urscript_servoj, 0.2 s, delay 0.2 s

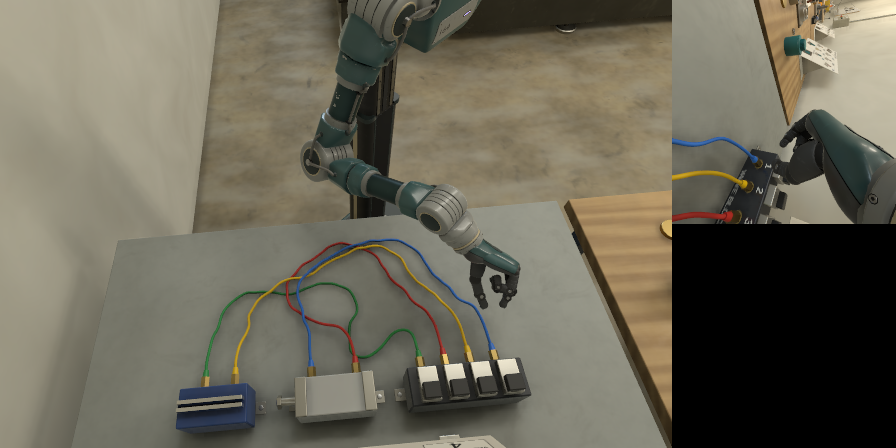R joints -7 25 10 117 -150 56 120, 510 -313 123, 52 -46 -72, 67 74 1, 11, tips 15 29 124, 15 65 126, 7 44 70, -10 41 61, -22 40 54. Torso joints 842. Base. Camera 535 -727 910, -40 35 -85, 70 71 -4
servoj([-0.1272, 0.4293, 0.1785, 2.0389, -2.6202, 0.9726, 2.0879])
rq_move(226)
set_thumb([0.015, 0.029, 0.124])
set_index([0.015, 0.065, 0.126])
set_middle([0.007, 0.044, 0.070])
set_ring([-0.010, 0.041, 0.061])
set_little([-0.022, 0.040, 0.054])
set_torso([0.842])
set_base([0.000, 0.000, 0.0000])

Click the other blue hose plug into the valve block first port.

servoj([-0.1672, 0.4129, 0.1970, 2.3296, -2.6860, 1.2020, 2.2156])
rq_move(203)
set_thumb([0.015, 0.022, 0.124])
set_index([0.015, 0.072, 0.125])
set_middle([0.007, 0.044, 0.073])
set_ring([-0.010, 0.040, 0.066])
set_little([-0.021, 0.039, 0.059])
set_base([0.000, 0.000, -0.0001])
